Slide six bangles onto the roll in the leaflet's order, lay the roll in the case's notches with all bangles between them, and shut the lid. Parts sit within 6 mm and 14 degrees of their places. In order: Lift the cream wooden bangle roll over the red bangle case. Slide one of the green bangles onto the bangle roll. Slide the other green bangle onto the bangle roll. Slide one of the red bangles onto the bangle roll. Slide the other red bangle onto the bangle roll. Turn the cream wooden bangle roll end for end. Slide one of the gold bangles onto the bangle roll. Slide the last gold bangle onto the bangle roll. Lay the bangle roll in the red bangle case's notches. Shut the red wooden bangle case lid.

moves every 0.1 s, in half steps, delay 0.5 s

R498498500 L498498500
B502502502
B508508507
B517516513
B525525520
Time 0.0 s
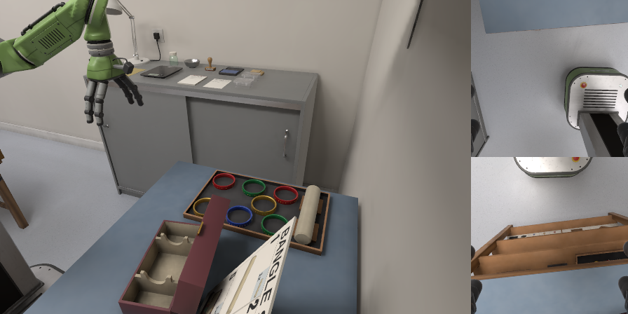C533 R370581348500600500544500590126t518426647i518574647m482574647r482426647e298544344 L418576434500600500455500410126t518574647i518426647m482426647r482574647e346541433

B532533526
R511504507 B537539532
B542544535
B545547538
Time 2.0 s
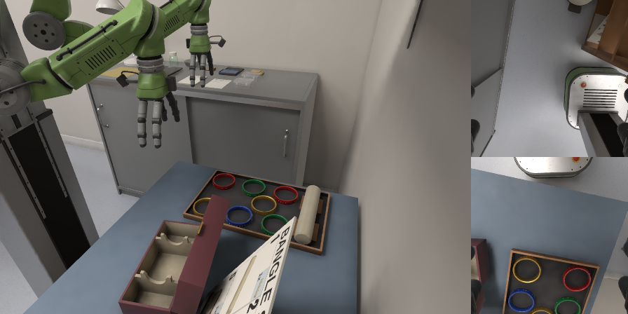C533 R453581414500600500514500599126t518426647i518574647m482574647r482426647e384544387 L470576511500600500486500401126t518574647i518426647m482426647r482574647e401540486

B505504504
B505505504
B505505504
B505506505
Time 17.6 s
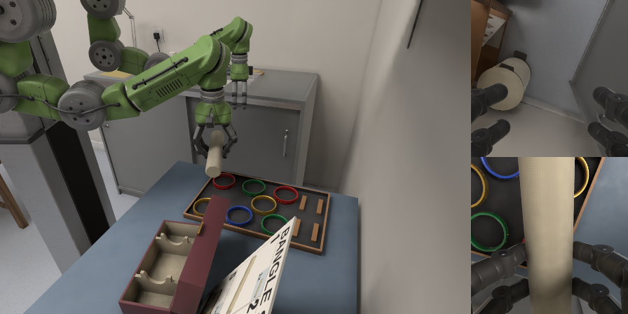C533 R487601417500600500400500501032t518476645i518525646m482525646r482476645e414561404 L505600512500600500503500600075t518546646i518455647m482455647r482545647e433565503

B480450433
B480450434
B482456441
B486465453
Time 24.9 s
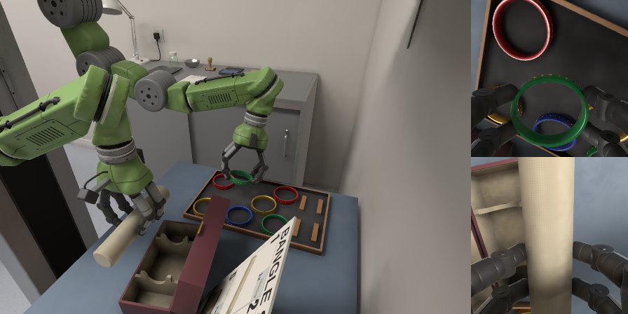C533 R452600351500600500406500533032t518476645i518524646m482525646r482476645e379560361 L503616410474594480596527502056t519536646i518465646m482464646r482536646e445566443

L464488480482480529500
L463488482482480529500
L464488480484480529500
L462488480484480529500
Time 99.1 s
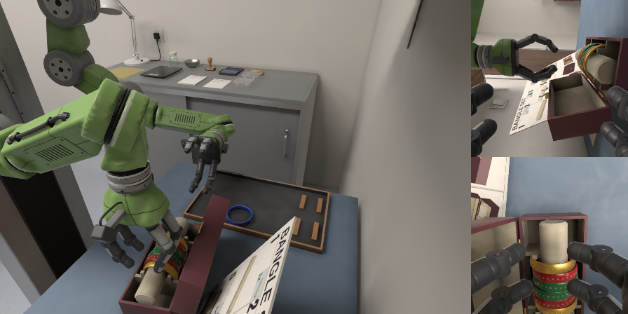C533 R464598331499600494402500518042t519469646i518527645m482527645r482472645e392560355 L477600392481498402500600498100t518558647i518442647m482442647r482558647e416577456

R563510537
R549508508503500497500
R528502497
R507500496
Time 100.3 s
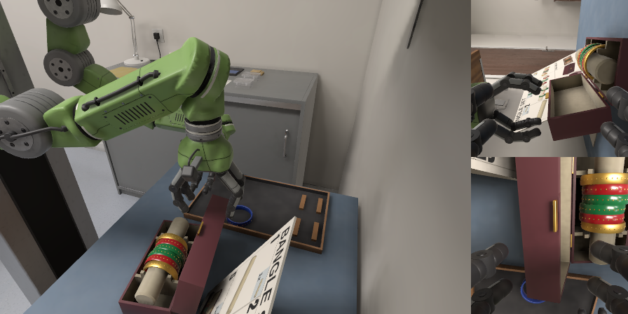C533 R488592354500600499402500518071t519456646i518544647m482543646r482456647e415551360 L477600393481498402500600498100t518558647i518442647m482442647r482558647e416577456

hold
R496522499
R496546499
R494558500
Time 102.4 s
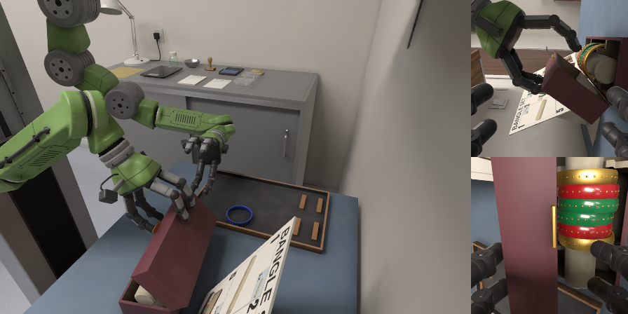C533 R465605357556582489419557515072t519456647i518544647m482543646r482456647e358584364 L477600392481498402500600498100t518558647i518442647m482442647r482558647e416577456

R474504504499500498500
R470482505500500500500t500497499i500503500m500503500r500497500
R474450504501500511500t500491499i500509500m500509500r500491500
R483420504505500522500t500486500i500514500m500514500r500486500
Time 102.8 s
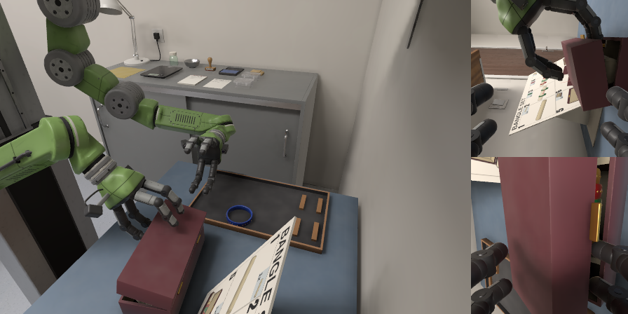C533 R461611358565575487427567514072t519456647i518544647m482544646r482456647e345586363 L478600392481498402500600498100t518558647i518442647m482442647r482558647e416577456

R489398501505500530500t500484500i500516500m500516500r500484500
R493394502506500534500
R497408503506500533500
R497428503506500524500t500499500
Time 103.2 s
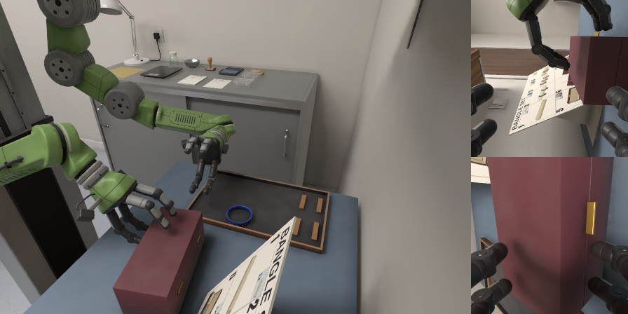C533 R456612359567574487428568513073t519455647i518545647m482544646r482456647e340585363 L478600392481498402500600498100t518558647i518442647m482442647r482558647e416577456

R496458501505500514500
hold
R498498501500500502500
hold
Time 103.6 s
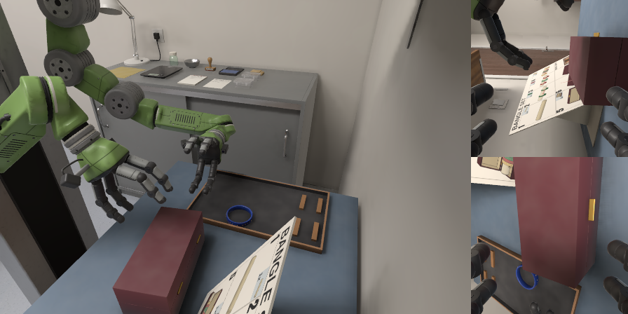C533 R453593359552585490416553515107t519438647i518561647m482561647r482439647e355580364 L477600392481498402500600498100t518558647i518442647m482442647r482558647e416577456

hold
R498498500
hold
hold
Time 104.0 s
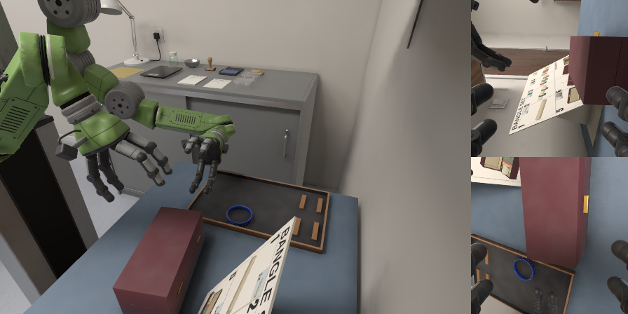C533 R453584360542591492411542517109t519437647i518563647m482562647r482437647e364573364 L477600392481498402500600498100t518558647i518442647m482442647r482558647e416577456

hold
hold
hold
hold
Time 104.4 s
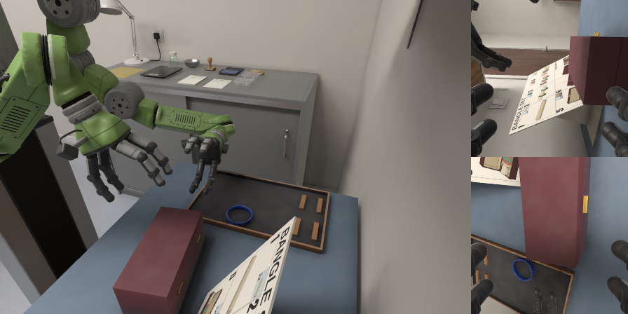C533 R453584360541591492411542516109t519437647i518563647m482562647r482437647e365573364 L478600392481498402500600498100t518558647i518442647m482442647r482558647e416577456

hold
hold
hold
hold
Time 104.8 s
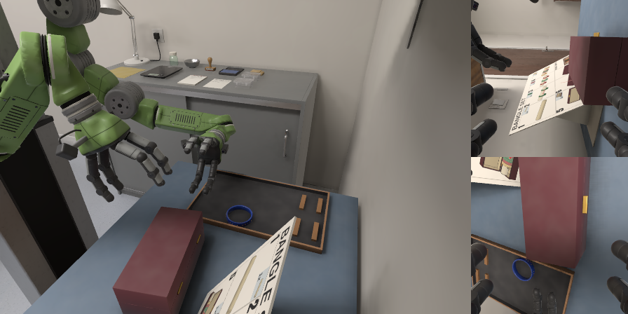C533 R453584360541591492411542516109t519437647i518563647m482562647r482437647e365573364 L477600392481498402500600498100t518558647i518442647m482442647r482558647e416577456

hold
hold
hold
hold
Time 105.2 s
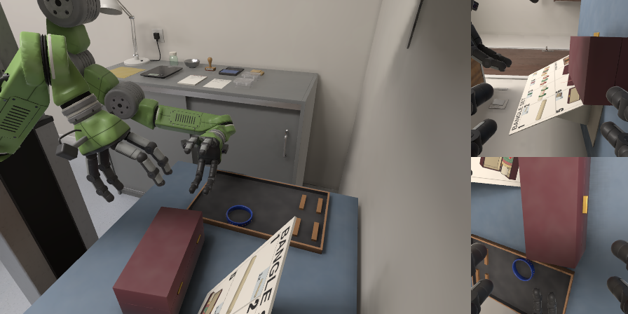C533 R453584360541591492411542516109t519437647i518563647m482562647r482437647e365573364 L478600392481498402500600498100t518558647i518442647m482442647r482558647e416577456

done
